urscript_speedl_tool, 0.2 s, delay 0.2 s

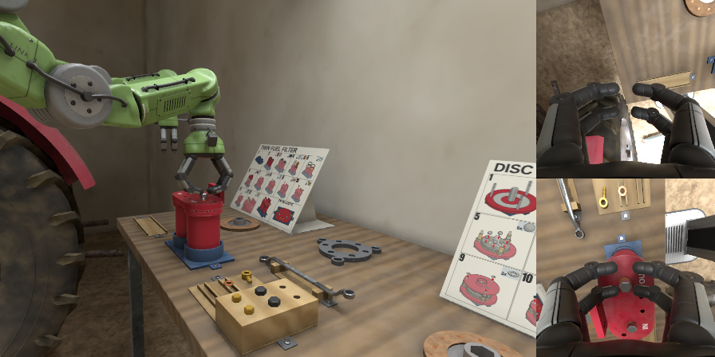R -145 147 740, 5 99 -13, -90 -1 -44, 17, tips 19 -17 130, 18 16 130, -18 17 130, -18 -17 131. L -367 77 1182, 0 100 -1, 33 0 -94, 15, tips 19 15 131, 18 -16 131, -18 -15 131, -18 16 131. Base. Camera 1109, 0 14 99, 100 -2 0

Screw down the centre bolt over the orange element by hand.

speedl(in_tool([0.002, -0.002, -0.001, -0.01, 0.00, -0.16]), a=5) # right
rq_move(243) # right
set_thumb([0.000, 0.005, 0.000]) # right
set_index([0.000, -0.008, 0.000]) # right
set_middle([0.000, -0.010, 0.000]) # right
set_ring([0.000, 0.011, 0.000]) # right
speedl(in_tool([0.000, 0.000, 0.000, 0.00, 0.00, 0.00]), a=5) # left
rq_move(224) # left
set_thumb([0.000, 0.000, 0.000]) # left
set_index([0.000, 0.000, 0.000]) # left
set_middle([0.000, 0.000, 0.000]) # left
set_ring([0.000, 0.000, 0.000]) # left
set_base([0.000, 0.000, 0.00])
